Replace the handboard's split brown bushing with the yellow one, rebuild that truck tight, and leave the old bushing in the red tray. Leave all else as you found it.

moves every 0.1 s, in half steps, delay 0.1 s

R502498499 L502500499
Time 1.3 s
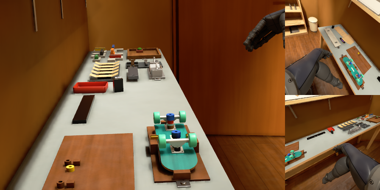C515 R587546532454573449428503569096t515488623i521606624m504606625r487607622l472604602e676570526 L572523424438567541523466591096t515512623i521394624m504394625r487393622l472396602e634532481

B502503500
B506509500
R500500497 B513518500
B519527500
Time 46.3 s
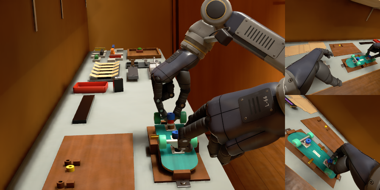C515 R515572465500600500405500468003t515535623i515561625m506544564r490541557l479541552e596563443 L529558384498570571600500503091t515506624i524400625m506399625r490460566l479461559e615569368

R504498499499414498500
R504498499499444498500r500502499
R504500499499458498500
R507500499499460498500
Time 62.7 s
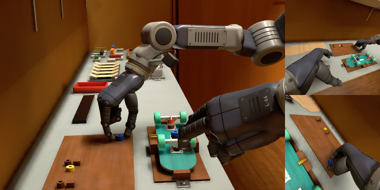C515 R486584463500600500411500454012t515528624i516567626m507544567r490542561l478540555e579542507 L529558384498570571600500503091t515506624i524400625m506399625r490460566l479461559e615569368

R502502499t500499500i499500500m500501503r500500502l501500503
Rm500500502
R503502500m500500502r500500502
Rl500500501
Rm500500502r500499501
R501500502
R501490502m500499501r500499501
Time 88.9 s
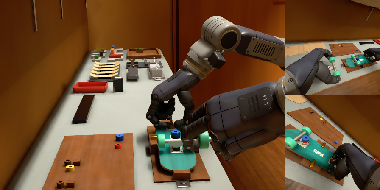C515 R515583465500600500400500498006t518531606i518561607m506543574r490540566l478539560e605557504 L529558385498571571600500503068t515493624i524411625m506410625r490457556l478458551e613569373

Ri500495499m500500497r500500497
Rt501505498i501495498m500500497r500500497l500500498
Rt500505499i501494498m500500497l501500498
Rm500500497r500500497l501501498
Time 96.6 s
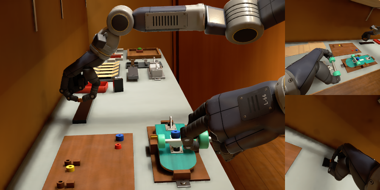C515 R459576502500600499401500517003t517533607i518558608m506545563r490543556l478542551e563527503 L529558385498571571600500503068t515494624i524411626m506410625r490457556l478458551e613568374

Rl501499502
Rm500500502
hold
hold
hold
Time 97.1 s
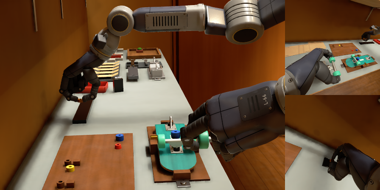C515 R459576502500600499401500517003t518533607i519558608m506544566r490542559l479541553e563527503 L529558385498571571600500503068t515494624i524411626m506410625r490457556l478458551e613568374

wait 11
B500499500
B500497500
B501496500
B501495500
B501495500
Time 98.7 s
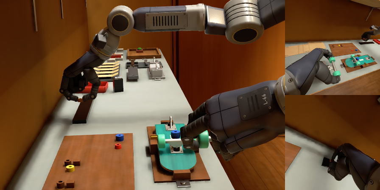C515 R459576503500600500401500517003t518533607i519558608m506544566r490542559l479541553e563527504 L529558385498571571600500503068t515494624i524411626m506410625r490457556l478458551e613568375

B501494500
Lt502488500 B501493500
B501492500
B501492500
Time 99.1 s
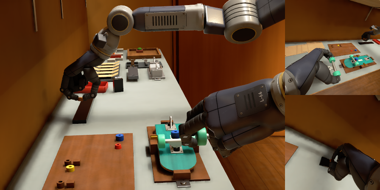C515 R459576506500600500401500517003t518533607i519558608m506544566r490542559l479541553e563527506 L529558388498571571600500503068t515494624i524411626m506410625r490457556l478458551e613568377

Lt501488500 B501491500
Lt500488500 B501490500
B502490500
B502490500
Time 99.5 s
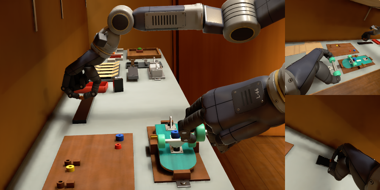C515 R459576510500600499401500517003t518533607i519558608m506544566r490542559l479541553e563527510 L529558392498571571600500503068t516494624i524411626m506410625r490457556l478458551e613568381

B502490500
B501490501
B501490501
B501490500
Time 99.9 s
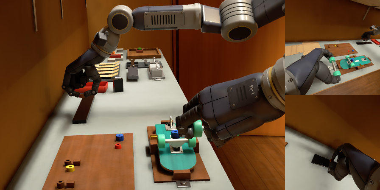C515 R458576515500600499401500517003t518533607i519558608m506544566r490542559l479541553e563527515 L528558397498571571600500503068t515494624i524411626m506410625r490457556l478458551e612568386

B502490500
B502491500
B501491500
B501492500
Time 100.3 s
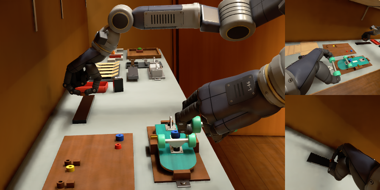C515 R458576519500600499401500517003t518533607i519558608m506544566r490542559l479541553e562527519 L528558401498571571600500503068t515494624i524411626m506410625r490457556l478458551e612568390

B501493500
B501493500
B501494500
B501495500
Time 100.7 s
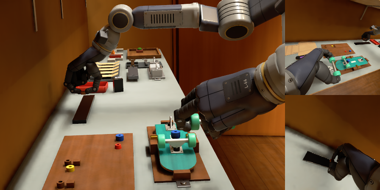C515 R458576522500600499401500517003t518533607i519558608m506544566r490542559l479541553e563527523 L528558405498571571600500503068t515494624i524411626m506410625r490457556l478458551e612568394

B501496500
Lt500488499 B500497500
B500498500
hold
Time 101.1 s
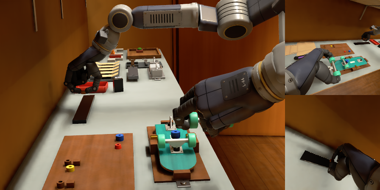C515 R458576524500600499401500517003t518533607i519558608m506544566r490542559l479541553e562527525 L528558407498571571600500503068t515494624i524411626m506410625r490457556l478458551e612568396

hold
B500499500
B501498500
B501496500
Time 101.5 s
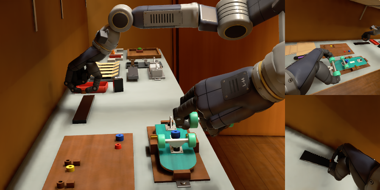C515 R458576524500600499401500517003t518533607i519558608m506544566r490542559l479541553e562527525 L528558407498571571600500503068t515494624i524411626m506410625r490457556l478458551e612568396

B501495500
B500495500
B501494500
B501493500
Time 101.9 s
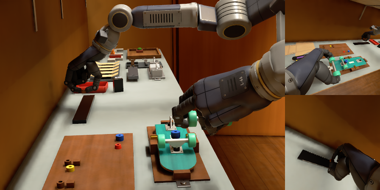C515 R458576527500600499401500517003t518533607i519558608m506544566r490542559l479541553e562527527 L528558409498571571600500503068t515494624i524411626m506410625r490457556l478458551e612568398

Li500506500 B501492500
B501492500
B502491500
B502490500
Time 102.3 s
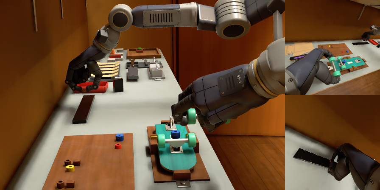C515 R458576530500600499401500517003t518533607i519558608m506544566r490542559l479541553e562527530 L528558412498571571600500503068t515494624i524411625m506410625r490457556l478458551e612568401

Lm499505500 B501490500
Lt501488500 B501490500
B502490500
B502490500
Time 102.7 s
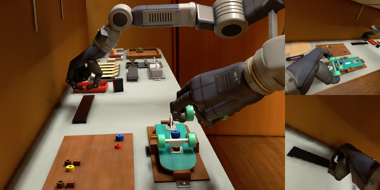C515 R458576534500600499401500517003t518533607i519558608m506544566r490542559l479541553e562527535 L528558417498571571600500503068t515493624i524411625m505410626r490457556l478458551e612568406

B501490500
B501490501
B502490501
B502491500
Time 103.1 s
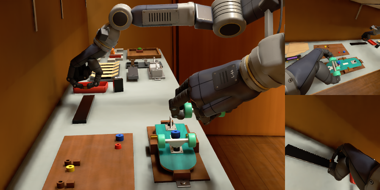C515 R457576539500600499401500516003t518533607i519558608m506544566r490542559l479541553e562527539 L527558421498571571600500503068t515493624i524411625m505410626r490457556l478458551e611568410

B501491500
B501492500
B501493500
B501494500
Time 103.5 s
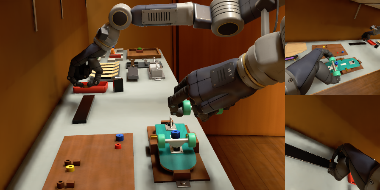C515 R457576543500600499401500516003t518533607i519558608m506544566r490542559l479541553e561527543 L527558425498571571600500504068t515493624i524411625m505410626r490457556l478458551e611568415

B501494500
B501495500
Lm500505500 B500496500
B500497500
